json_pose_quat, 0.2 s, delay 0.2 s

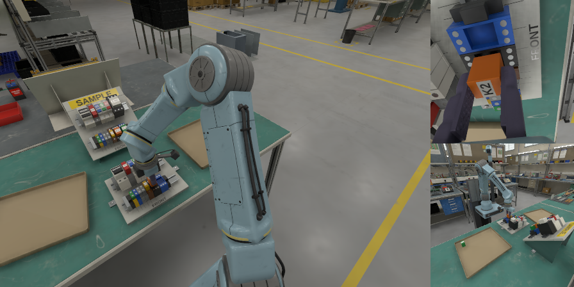R 494 8 84, 0 0 -100, -100 0 0, 27. Base. Camera 5 131 653, 58 -48 -66, -63 -77 0
{"arm": {"position": [0.494, 0.008, 0.084], "rotation": [0.001, 0.708, -0.706, 0.002], "gripper": 0.027}, "base": [0.000, 0.000, 0.000]}

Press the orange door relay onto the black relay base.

{"arm": {"position": [0.494, 0.008, 0.074], "gripper": 0.017}}
